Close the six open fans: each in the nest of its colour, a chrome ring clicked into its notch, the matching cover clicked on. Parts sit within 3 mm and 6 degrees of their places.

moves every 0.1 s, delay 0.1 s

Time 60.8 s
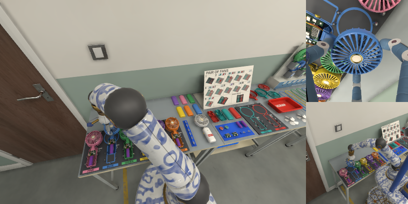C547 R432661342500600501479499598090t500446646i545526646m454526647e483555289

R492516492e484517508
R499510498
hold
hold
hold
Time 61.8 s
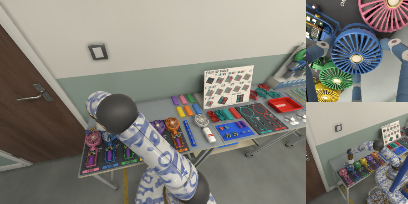C547 R430671338501600500478501598090t500446646i545526646m454526647e478559288

R501510498t500512499i484490498m517490498
R500505498t500504500i494497500m506497500
Rt500499500i501500500m499500500
Rt500499500i501501500m499501500
R501501499t500498500i502501500m499501500
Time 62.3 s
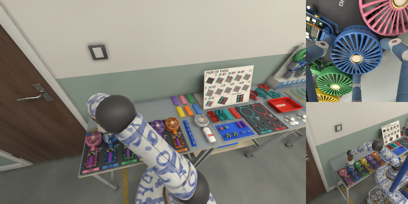C547 R430674338501600499478501598093t500444646i546527647m453526647e476561289

Rt500498500i502501500m498501500
Rt500495500i505503500m495503500
hold
Rt500498500
Rm499501500
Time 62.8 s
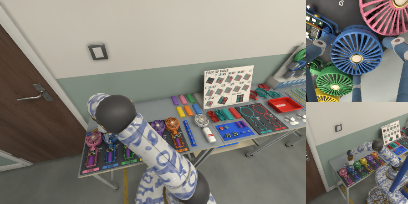C547 R430674338501600499478501598104t500439646i551530647m448529647e476561289

Rm500501500
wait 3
R501493498
R505486498500501500500
R520485497499505501500
R537488496498510501500t500503500i498498500m502499500
R548493494497513502500t500509500i493496500m507496500
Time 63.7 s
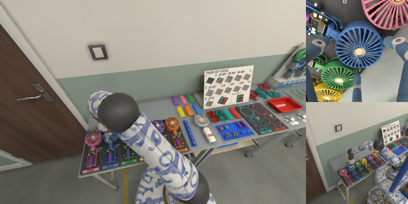C547 R434670338500600499481501598104t500440646i552530647m448530647e481557288

R552498494496515502500t500512500i490494500m510494500
R554500494496516502500t500510500i489494500m510494500
R553500494496517502500t500506500i489494500m510494500
R553500494496518503500t500503500i490494500m510494500
R550501494496517503500t500506500i490494500m510494500
